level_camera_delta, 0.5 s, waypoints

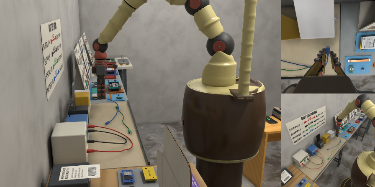R -223 475 1637, -1 100 -1, -13 1 99, 15. Base. Camera 538, 0 27 96, 100 1 0

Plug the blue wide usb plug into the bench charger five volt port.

R495504499500498501485 B500500500
